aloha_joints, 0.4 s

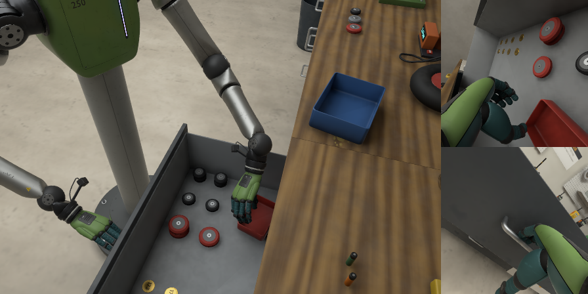R joints -17 45 -27 98 -25 -7 53, 400 -276 678, 37 4 -93, 82 45 35, 96, tips 15 -12 123, 21 98 126, 4 106 125, -12 107 121, -28 104 102. L joints 34 15 -38 57 68 -49 -92, 625 89 709, 40 -1 -92, -2 100 -3, 46, tips 15 -16 124, 21 -77 125, 4 -77 126, -12 -78 122, -27 -80 109. Camera 974 -379 1641, -48 47 -74, 69 72 1
[0.597, 0.260, -0.664, 0.987, 1.188, -0.859, -1.606, 0.48, 0.015, -0.016, 0.124, 0.021, -0.077, 0.125, 0.004, -0.077, 0.126, -0.012, -0.078, 0.122, -0.027, -0.080, 0.109, -0.298, 0.794, -0.471, 1.709, -0.442, -0.123, 0.919, 1.00, 0.015, -0.012, 0.123, 0.021, 0.098, 0.126, 0.004, 0.106, 0.125, -0.012, 0.107, 0.121, -0.028, 0.104, 0.102]

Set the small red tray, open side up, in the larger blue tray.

[0.621, 0.198, -0.652, 0.826, 1.245, -0.827, -1.757, 0.48, 0.015, -0.016, 0.124, 0.021, -0.077, 0.125, 0.004, -0.077, 0.126, -0.012, -0.078, 0.122, -0.027, -0.080, 0.109, -0.297, 0.796, -0.477, 1.707, -0.440, -0.126, 0.919, 1.00, 0.015, -0.012, 0.123, 0.021, 0.092, 0.127, 0.004, 0.106, 0.125, -0.013, 0.107, 0.122, -0.028, 0.104, 0.102]
